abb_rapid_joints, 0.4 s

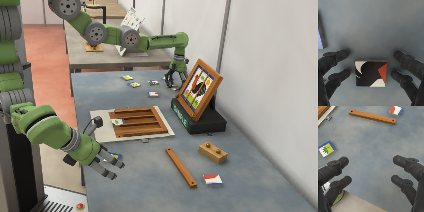R joints 43 -9 67 55 107 -145 70, 499 -345 945, 40 58 -71, 82 -57 0, 70, tips 18 -43 146, 18 43 145, -18 43 146, -18 -43 145. L joints 44 44 21 24 35 -108 145, 504 607 813, 0 0 -100, 90 -43 0, 70, tips 18 43 145, 18 -43 145, -18 -43 145, -18 43 145. Torso joints 676. Base. Camera 800 -1064 1510, -20 87 -44, 96 26 7
T_ROB_R: MoveAbsJ [42.6,-8.8,67.2,54.6,106.8,-145.4,69.7], vmax, fine, tool0;
T_ROB_R: g_MoveTo 69.7;
T_ROB_R: Set_thumb [18.4,-42.8,145.5];
T_ROB_R: Set_index [18.4,42.9,145.4];
T_ROB_R: Set_middle [-18.4,42.7,145.5];
T_ROB_R: Set_ring [-18.4,-42.6,145.5];
T_ROB_L: MoveAbsJ [44.1,44.1,21.1,24.1,34.7,-108.4,145.1], vmax, fine, tool0;
T_ROB_L: g_MoveTo 70.2;
T_ROB_L: Set_thumb [18.4,43.0,145.4];
T_ROB_L: Set_index [18.4,-43.2,145.0];
T_ROB_L: Set_middle [-18.4,-43.2,144.9];
T_ROB_L: Set_ring [-18.4,42.5,144.8];
Set_torso [675.9];
Set_base [0.0,0.0,0.0];

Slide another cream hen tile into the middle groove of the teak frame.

T_ROB_R: MoveAbsJ [42.7,-8.9,67.4,54.6,107.0,-145.6,69.9], vmax, fine, tool0;
T_ROB_R: g_MoveTo 69.5;
T_ROB_R: Set_thumb [18.4,-43.4,145.3];
T_ROB_R: Set_middle [-18.4,42.5,145.4];
T_ROB_R: Set_ring [-18.4,-42.4,145.4];
T_ROB_L: MoveAbsJ [44.2,43.3,21.2,24.5,34.5,-107.9,144.8], vmax, fine, tool0;
T_ROB_L: g_MoveTo 41.7;
T_ROB_L: Set_thumb [18.4,28.9,130.0];
T_ROB_L: Set_index [18.4,-27.2,130.4];
T_ROB_L: Set_middle [-18.4,-27.0,130.3];
T_ROB_L: Set_ring [-18.4,27.5,130.2];
Set_base [0.0,0.1,0.0];
